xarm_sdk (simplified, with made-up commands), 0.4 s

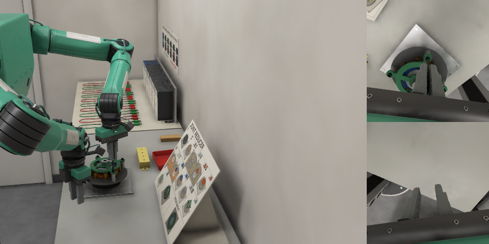R 348 -239 120, -1 1 -100, 70 -72 -1, 26. L 442 -12 155, -1 0 -100, -77 -64 0, 5. Base. Camera 609 -1414 843, 6 93 -37, 100 -6 1
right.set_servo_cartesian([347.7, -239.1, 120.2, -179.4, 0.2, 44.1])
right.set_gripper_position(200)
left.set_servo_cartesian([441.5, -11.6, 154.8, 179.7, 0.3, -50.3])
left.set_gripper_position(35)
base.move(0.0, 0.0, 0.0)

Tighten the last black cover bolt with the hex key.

right.set_servo_cartesian([347.6, -239.0, 120.5, -179.4, 0.2, 44.0])
left.set_servo_cartesian([441.8, -9.7, 155.5, 179.8, 0.2, 4.8])
left.set_gripper_position(3)
